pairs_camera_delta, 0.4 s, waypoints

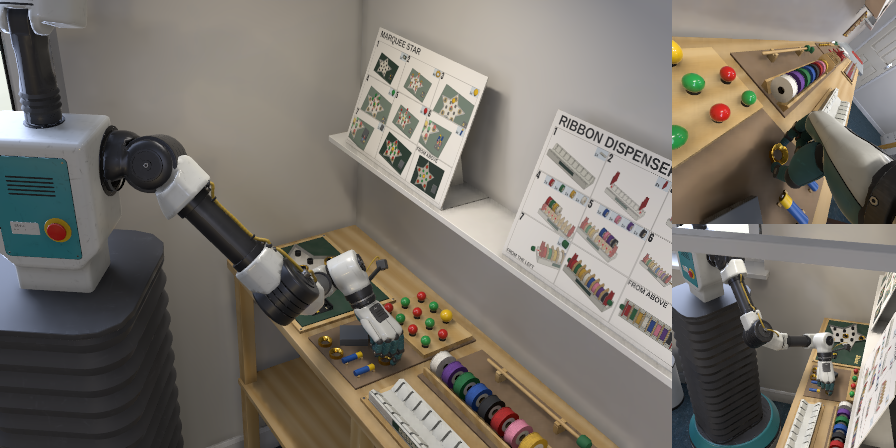R 112 299 1791, -1 87 49, 74 33 -58, 16, tips 15 26 124, 16 69 125, 6 44 65, -10 41 58, -22 41 53. Base. Camera 1160, 1 -87 -49

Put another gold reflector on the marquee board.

position x=-5 y=-34 z=-10 rotation rx=+0.1 ry=-0.9 rz=-0.4 grip=-15 thumb thumb_x=+0 thumb_y=+6 thumb_z=-1 index index_x=+1 index_y=-7 index_z=-1 middle middle_x=+0 middle_y=+1 middle_z=-2 ring ring_x=-1 ring_y=+1 ring_z=-1 little little_x=+0 little_y=+1 little_z=-1 | base forward=+0 left=+0 turn_left=+0.0
